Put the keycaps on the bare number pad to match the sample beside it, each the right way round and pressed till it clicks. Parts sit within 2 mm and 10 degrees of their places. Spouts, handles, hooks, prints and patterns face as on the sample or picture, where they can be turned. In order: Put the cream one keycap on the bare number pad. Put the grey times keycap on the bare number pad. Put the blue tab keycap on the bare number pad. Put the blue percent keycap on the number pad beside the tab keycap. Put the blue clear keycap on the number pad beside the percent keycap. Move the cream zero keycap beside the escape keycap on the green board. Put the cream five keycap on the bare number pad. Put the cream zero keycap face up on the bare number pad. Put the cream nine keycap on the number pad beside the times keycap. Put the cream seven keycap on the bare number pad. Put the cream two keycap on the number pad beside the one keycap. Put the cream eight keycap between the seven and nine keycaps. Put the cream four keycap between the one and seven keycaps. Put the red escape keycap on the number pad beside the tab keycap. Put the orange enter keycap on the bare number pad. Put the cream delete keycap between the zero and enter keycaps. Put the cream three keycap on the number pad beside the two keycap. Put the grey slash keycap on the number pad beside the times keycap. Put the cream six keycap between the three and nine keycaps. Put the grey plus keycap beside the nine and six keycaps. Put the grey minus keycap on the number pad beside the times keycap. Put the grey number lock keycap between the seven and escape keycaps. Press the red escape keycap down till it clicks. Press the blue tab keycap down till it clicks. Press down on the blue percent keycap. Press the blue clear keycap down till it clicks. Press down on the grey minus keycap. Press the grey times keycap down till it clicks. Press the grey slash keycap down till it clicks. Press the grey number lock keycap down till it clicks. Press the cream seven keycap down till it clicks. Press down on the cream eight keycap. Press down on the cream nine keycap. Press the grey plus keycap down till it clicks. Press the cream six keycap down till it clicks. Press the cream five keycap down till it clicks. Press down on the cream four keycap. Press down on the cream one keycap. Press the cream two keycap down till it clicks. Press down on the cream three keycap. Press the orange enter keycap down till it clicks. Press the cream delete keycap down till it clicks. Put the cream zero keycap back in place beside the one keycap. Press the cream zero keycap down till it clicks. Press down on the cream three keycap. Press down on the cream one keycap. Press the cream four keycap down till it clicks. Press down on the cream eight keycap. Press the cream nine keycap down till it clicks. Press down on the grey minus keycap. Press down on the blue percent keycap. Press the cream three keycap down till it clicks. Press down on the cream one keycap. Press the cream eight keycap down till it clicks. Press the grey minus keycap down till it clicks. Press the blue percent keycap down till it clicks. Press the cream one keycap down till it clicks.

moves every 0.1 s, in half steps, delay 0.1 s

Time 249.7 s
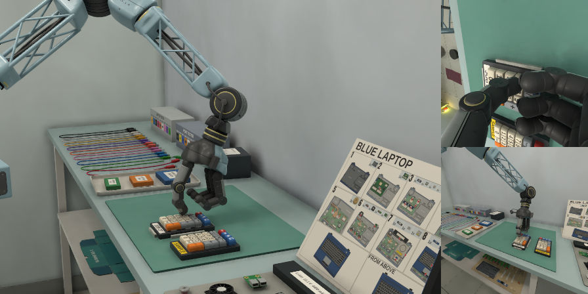C514 R478627614460590485584543533000t500499675i530514632m500514632r470514633e421495662

R508488479
R511498471t500501500
R508520481t500499500
R502530496
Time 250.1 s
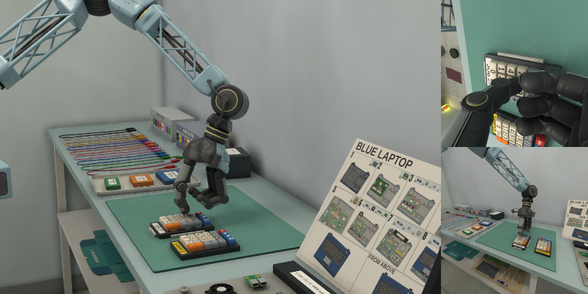C514 R480626610460591485584543533000t500501676i530514632m500514632r470514633e423495659

R498522502
R498522500t500501500
R498522500t500502500
hold
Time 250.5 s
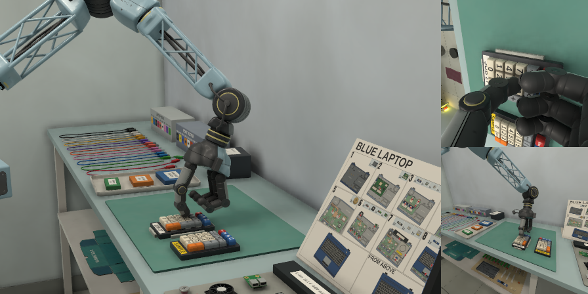C514 R480627610460590484584543533000t500498676i530514632m500514632r470514633e423496659

R496522500t500503500
R498516500
R500500502t500503500
R504490496t500503501
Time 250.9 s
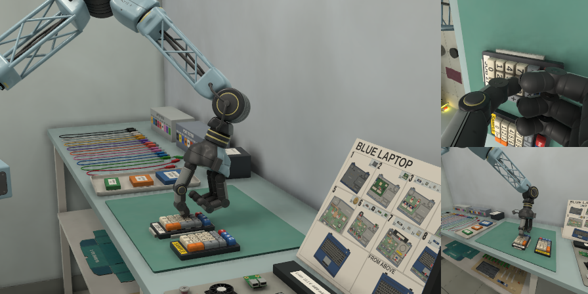C514 R480627610460590484584543533000t500499676i530514632m500514632r470514633e423495659

R508490481t500503500
R511500473t500501500
R508518481t500499500e516516498
R502528496
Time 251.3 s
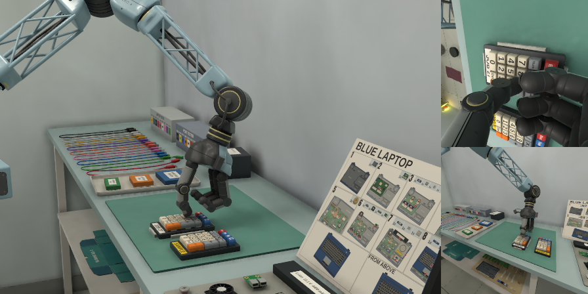C514 R481626606460591485584542533000t500501676i530514632m500514632r470514633e425496657

R498524500
hold
hold
R496522500t500503499
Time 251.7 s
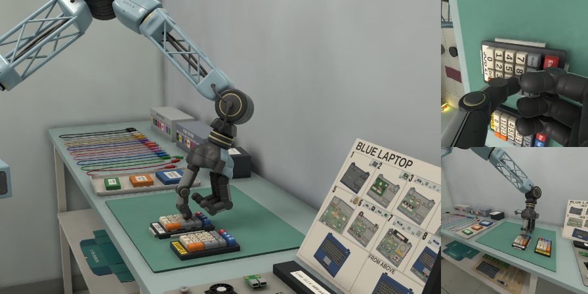C514 R481627606460590485584543533000t500497676i530514632m500514632r470514633e425497658

R496522500t500504499
R498514502t500506499
R500498502t500506499
R500486496t500507498
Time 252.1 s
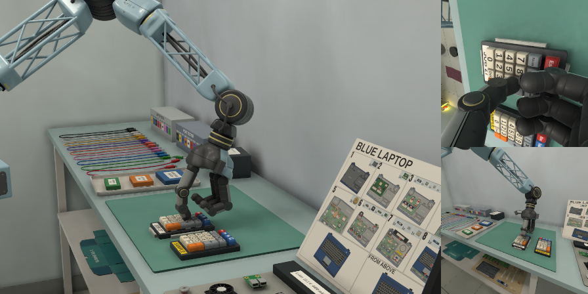C514 R481627606460590484584543533000t500497677i530514632m500514632r470514633e425497658

R498486478t500507497
R496500468
R497520476t500499500
R499528492
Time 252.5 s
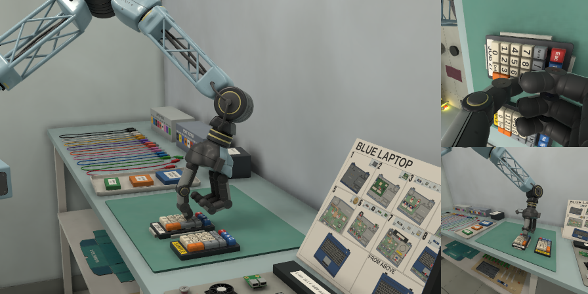C514 R481626601460590485584543533000t500503675i530514632m500514632r470514633e426496655

R500524500t500497502
R498524500t500497502
hold
R496524498t500498503
Rt500498503
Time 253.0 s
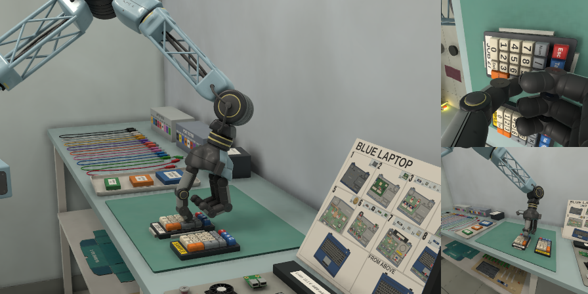C514 R481627601461591485584542533000t500501674i530514632m500514632r470514633e426496655

R496518498
R498502498
R500490500t500497504
R500490500t500496504
Rt500499501
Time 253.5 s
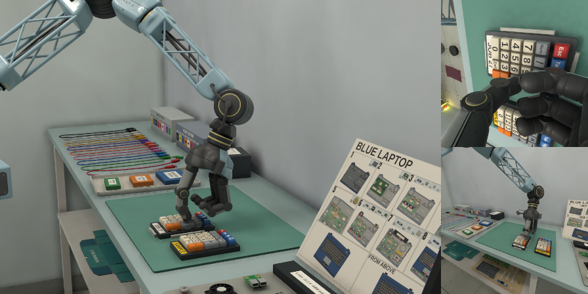C514 R481626601460591485584542533000t500499678i530514632m500514632r470514633e425495655

R500498500t500501499
Rt500502498
R494500505
R482500518e486492516
R474506523e482492520
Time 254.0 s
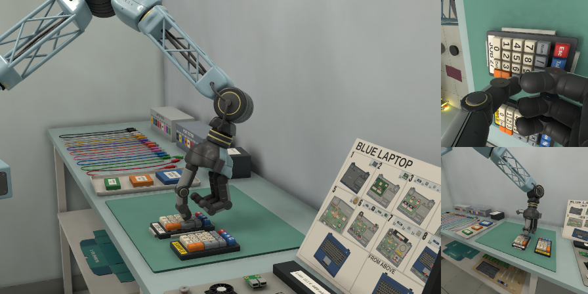C514 R479626602460591485584542533000t500500676i530514632m500514632r470514633e424494656

R482520516e496502515
R494528505e509512505
R500524500
hold
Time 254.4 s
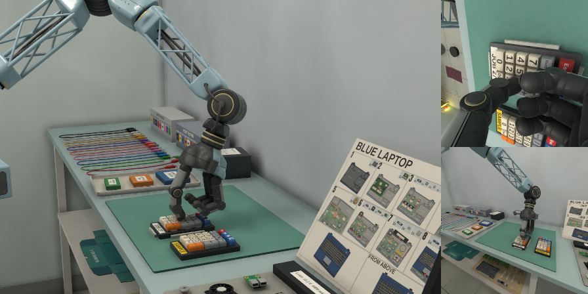C514 R477627604460591484584543533000t500498676i530514632m500514632r470514633e424495658

hold
R496522498t500503500
hold
R498516500
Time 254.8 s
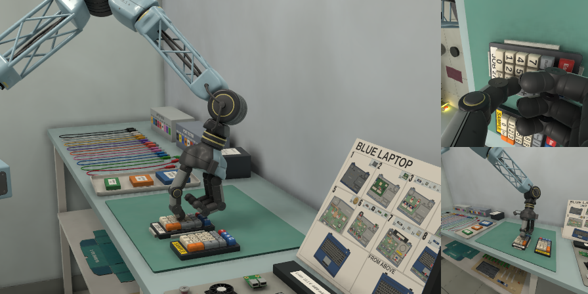C514 R477627604460590484584543533000t500499675i530514632m500514632r470514633e423495658

R500500500t500503501
R499490506
R492488521t500503500
R489498529t500501500
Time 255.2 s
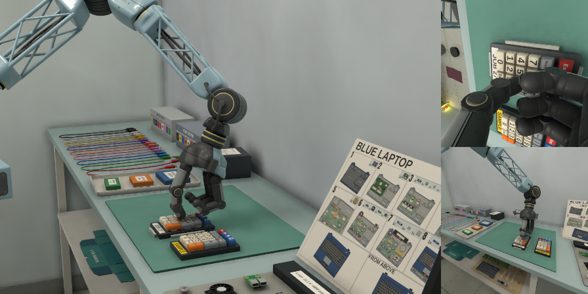C514 R477626606460591485584542533000t500501676i530514632m500514632r470514633e422493658

R492520519t500499500
R496530504
R500524500
R498522500
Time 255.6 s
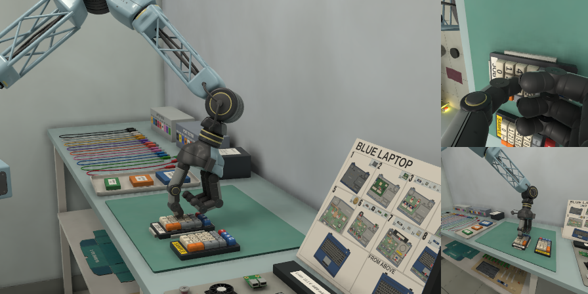C514 R476627609460591484584542533000t500499676i530514632m500514632r470514633e422493659

R496522498
R496524498
hold
R498518498
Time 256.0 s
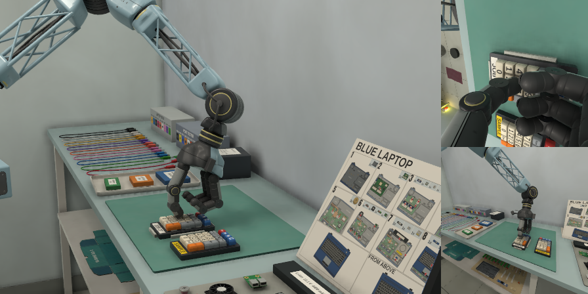C514 R476627609460590484584543533000t500499675i530514632m500514632r470514633e422493659

R498502500t500502501
R497490506e489494507
R492488519e485492514
R489498527
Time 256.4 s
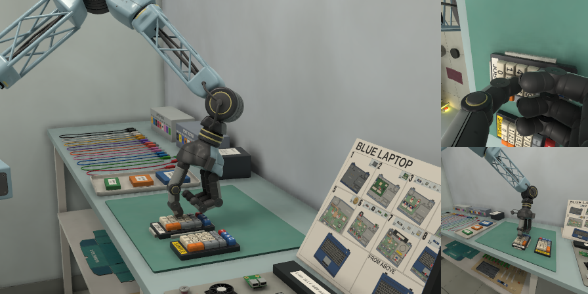C514 R475626610460591485584542533000t500501676i530514632m500514632r470514633e420492660

R492518519t500499500
R497530506
R500524500
Rt500501500
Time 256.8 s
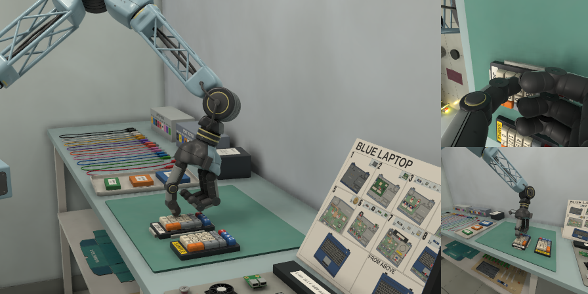C514 R474627613460590484584543533000t500498676i530514632m500514632r470514633e420493662

R498522498t500502500
Rt500503500
R496522498
R498516498t500504500
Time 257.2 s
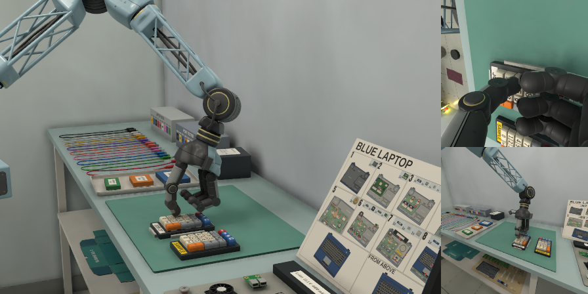C514 R474627613460590484584543533000t500498676i530514632m500514632r470514633e420493662

R500500500
R496490498t500504500
R479490492
R470500487t500501500
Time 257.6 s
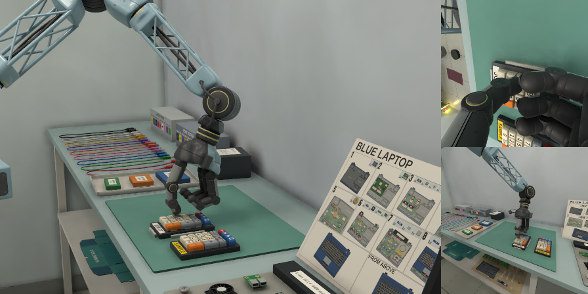C514 R472626612460590485584543533000t500502676i530514632m500514632r470514633e418491661

R481518492t500499500
R494528499
R500524500t500498500
R500522500t500501500
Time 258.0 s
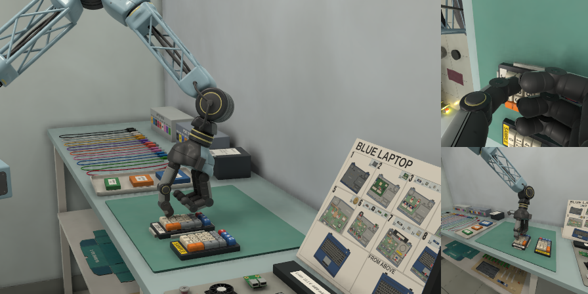C514 R470627611460591485584543533000t500498676i530514632m500514632r470514633e418490661

hold
R498522498t500503500
hold
R498516498t500504500
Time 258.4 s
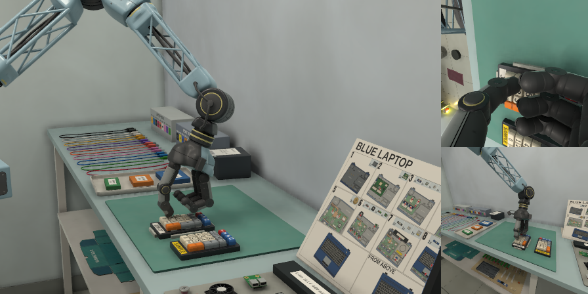C514 R470627611460590484584543533000t500498676i530514632m500514632r470514633e418491661

R500500500e497500506
R503488494t500504500
R510490481t500504500
R511500471t500501500
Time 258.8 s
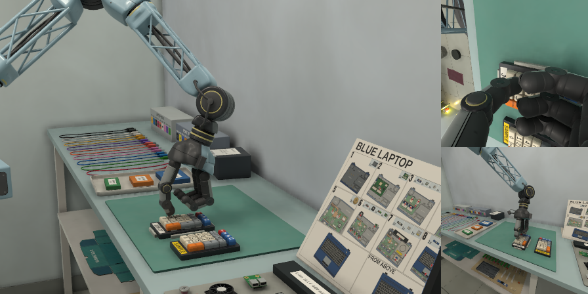C514 R471625608460591485584542533000t500502676i530514632m500514632r470514633e418490660

R506520481t500499500
R501528494t500498500
R500524502
R500522500
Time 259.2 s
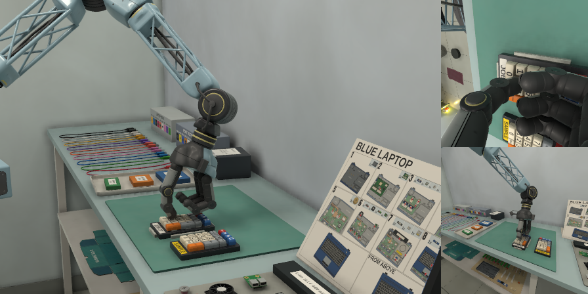C514 R472627607460590485584543533000t500499675i530514632m500514632r470514633e420491659

R498522500
R496522500
Rt500502501
R498516500
R500500500
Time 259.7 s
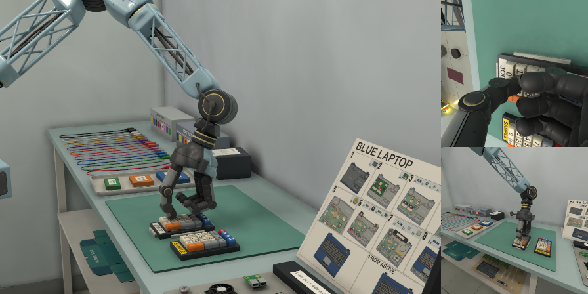C514 R472627607460590485584543533000t500499675i530514632m500514632r470514633e420491659

R502490496
R508488481t500502501
R511498473t500500501
R508520481t500499500
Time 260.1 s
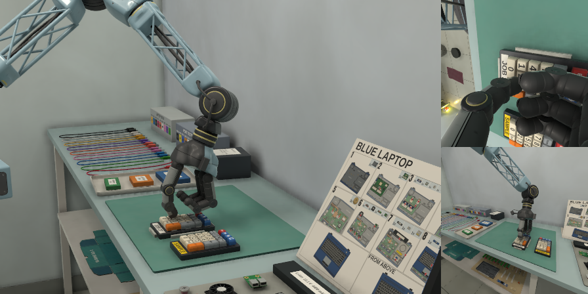C514 R473626603460591485584543533000t500500677i530514632m500514632r470514633e421491657

R501528494e515518504
R500522500t500501499
R498522500
hold
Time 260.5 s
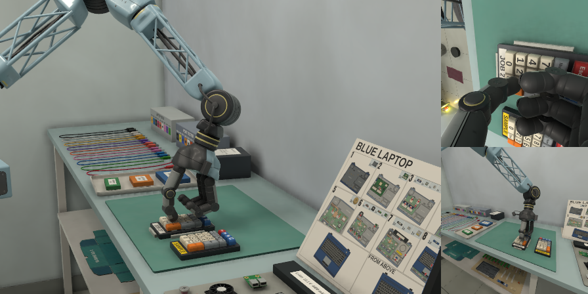C514 R473627603460590484584543533000t500497676i530514632m500514632r470514633e422493657

Rt500504499
R498522500
R498516500t500505500
R500500500
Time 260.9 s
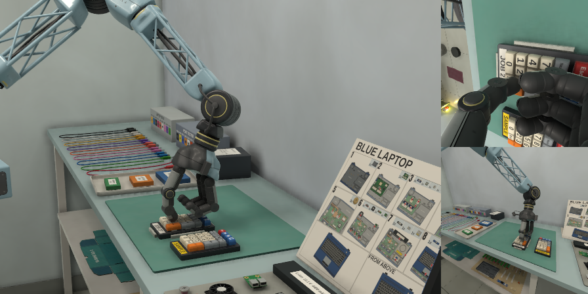C514 R473627603460590484584543533000t500497677i530514632m500514632r470514633e422493657

R500486502t500507499
R500488502t500507498
R500494502t500504498
Rt500499500
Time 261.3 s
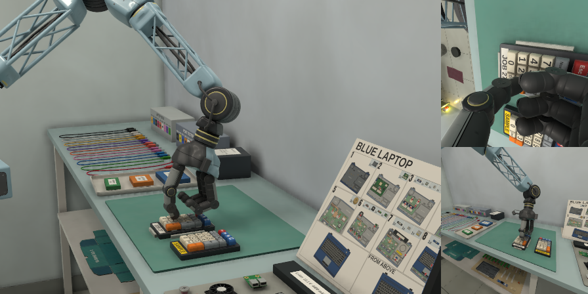C514 R473626603460590485584543533000t500503675i530514632m500514632r470514633e421491657

Rt500497500
R499498492
R497500476
R496506466
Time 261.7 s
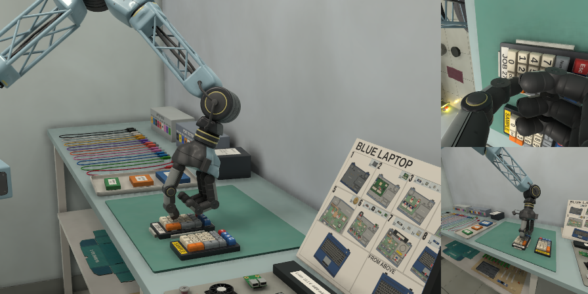C514 R473625601460591484584542533000t500501676i530514632m500514632r470514633e421491656

R498520478
R499528492
R500522500
R498522500
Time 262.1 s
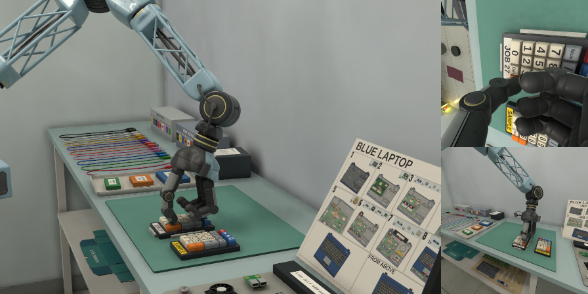C514 R473627598460590485584543533000t500499675i530514632m500514632r470514633e423492654

hold
R496522498t500502501
Rt500503501
R498516498
R500502500
R494490505t500502501e489492509
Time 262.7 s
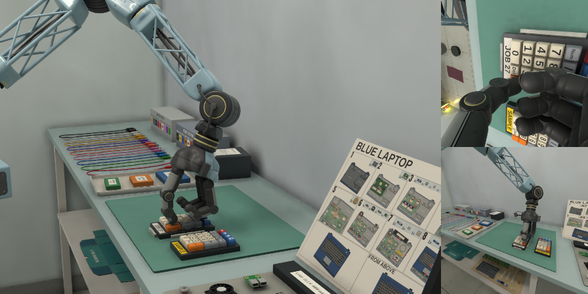C514 R473627598460590485584543533000t500500676i530514632m500514632r470514633e423492654

R482490516t500502501
R474498523t500501500
R484518516t500499500
R494528505
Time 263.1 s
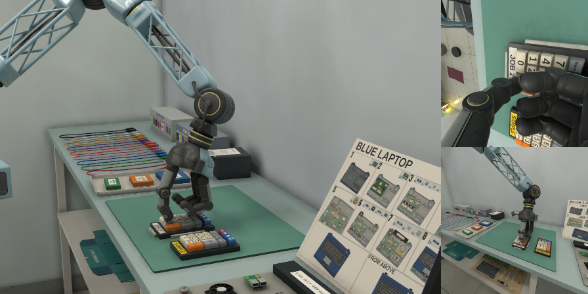C514 R469627601461591484584542533000t500500676i530514632m500514632r470514633e420490657

R498526500
hold
Rt500501500
R498524500
hold
R498516500t500502501
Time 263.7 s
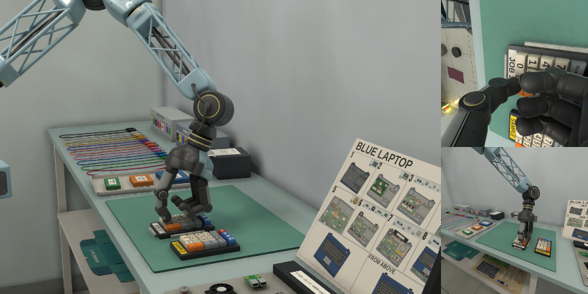C514 R469627601460590484584543533000t500498675i530514632m500514632r470514633e420491657

R498500500t500503501
R495490511
R487488532
R485498542t500501500
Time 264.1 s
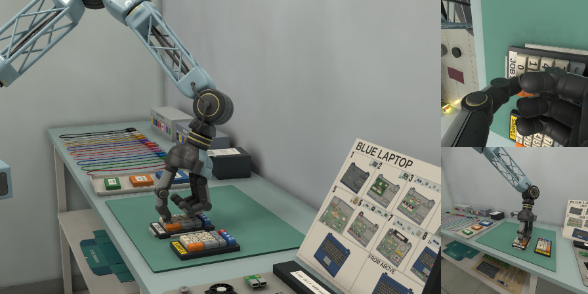C514 R468625603461591484584542533000t500500676i530514632m500514632r470514633e418489658

R486522536t500500499
R489540527
R489540527t500501500
R488530532
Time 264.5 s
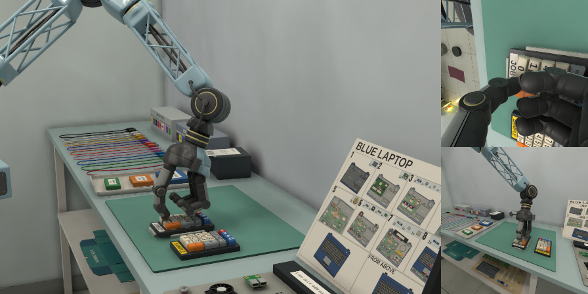C514 R467629606460590483584543533000t500497677i530514632m500514632r470514633e418489659

R491518523e501508510
R497508510t500505499
R497508508t500506498
R499502506t500506498
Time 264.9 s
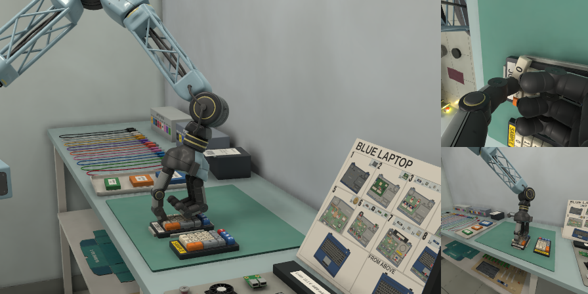C514 R466629607460590484584543533000t500497677i530514632m500514632r470514633e418490660

R501486506t500506498
R505476506t500506498
R504480504
Rt500501499
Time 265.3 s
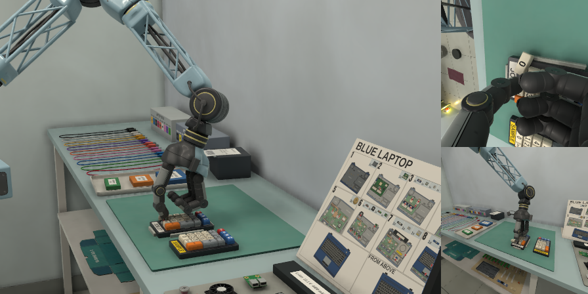C514 R467626607461591484584542533000t500503675i530514632m500514632r470514633e416488660

Rt500498500
Rt500497501
R502498500
R508494503
